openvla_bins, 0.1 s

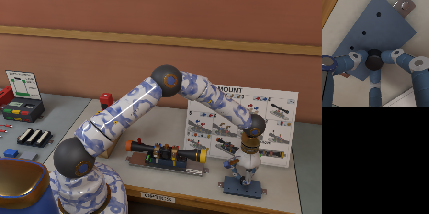R 307 264 1143, 3 82 58, 5 -58 82, 21, tips 0 -20 146, 15 9 146, -15 9 146. Base. Camera 915, -3 -82 -57

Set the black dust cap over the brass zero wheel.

128 122 124 128 127 128 11 128 128 128 128 128 128 128 128 128 128 128 128
